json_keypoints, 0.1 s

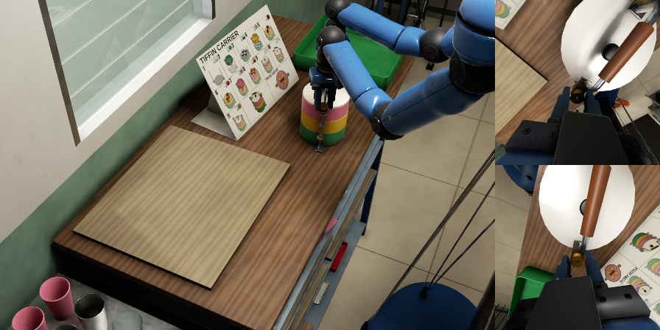R 663 -139 1038, 0 0 -100, 60 80 0, 30. L 568 13 1036, 0 0 -100, -60 -80 0, 30. Base. Camera -257 1217 2122, 50 -53 -68, -72 -69 0
{"right": {"points": [663.2, -139.3, 1158.0, 648.0, -158.9, 1038.0, 678.3, -119.0, 1038.1]}, "left": {"points": [568.6, 12.5, 1156.1, 553.4, -7.1, 1036.1, 583.5, 32.6, 1036.1]}, "base": [0.0, 0.0, 0.000]}

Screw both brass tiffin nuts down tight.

{"right": {"points": [662.8, -140.0, 1157.8, 658.1, -159.7, 1037.8, 667.1, -119.6, 1037.9]}, "left": {"points": [568.8, 12.5, 1157.1, 564.1, -7.3, 1037.1, 573.0, 32.6, 1037.1]}, "base": [-0.2, -0.2, -0.001]}
